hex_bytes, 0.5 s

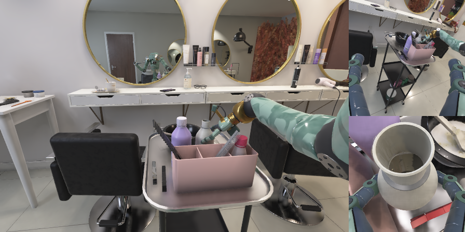R 98 226 469, -71 67 23, 31 -1 95, 49, tips 0 -29 96, 0 31 97. L -308 23 4, 45 7 89, 87 -27 -42, 83, tips 0 50 96, 0 -49 97. Camera 1154, 0 31 95, 100 0 0

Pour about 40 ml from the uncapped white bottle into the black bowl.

80080080080080080039180067A84D8009E889A8007FE805800800800000800800800800800800
